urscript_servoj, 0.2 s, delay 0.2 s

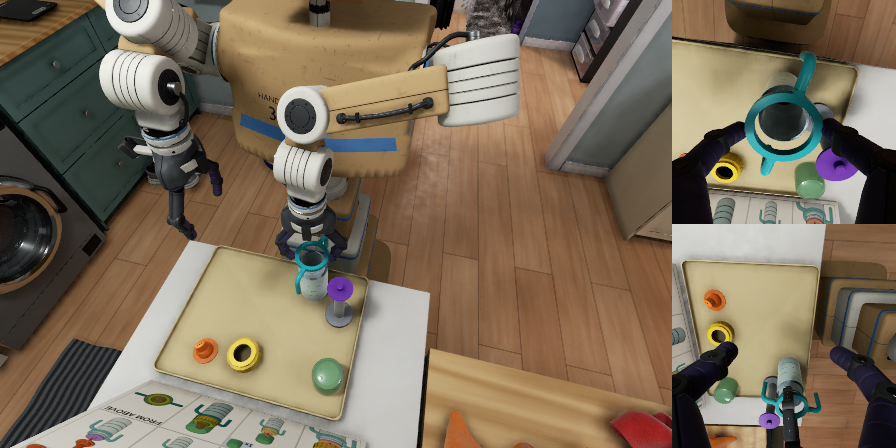R joints 145 6 -121 95 -60 50 -1, 372 -117 260, 0 0 -100, -100 0 0, 80, tips 0 -49 146, 0 48 147. L joints 124 1 -108 99 -68 28 108, 351 64 151, 0 0 -100, -17 98 0, 62, tips 0 39 146, 0 -39 147. Torso joints 445. Base. Camera 687 187 722, -59 -13 -80, -23 97 1
servoj([2.5352, 0.0975, -2.1181, 1.6629, -1.0462, 0.8798, -0.0246]) # right
rq_move(92) # right
set_thumb([0.000, -0.049, 0.146]) # right
set_index([0.000, 0.048, 0.147]) # right
servoj([2.1559, 0.0218, -1.8849, 1.7296, -1.1824, 0.4955, 1.8930]) # left
rq_move(131) # left
set_thumb([0.000, 0.039, 0.146]) # left
set_index([0.000, -0.039, 0.147]) # left
set_torso([0.445])
set_base([0.000, 0.000, 0.0000])

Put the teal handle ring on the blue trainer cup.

servoj([2.1192, 0.0103, -1.9006, 1.7451, -1.1704, 0.4337, 1.9134]) # left
rq_move(160) # left
set_thumb([0.000, 0.033, 0.145]) # left
set_index([0.000, -0.031, 0.146]) # left
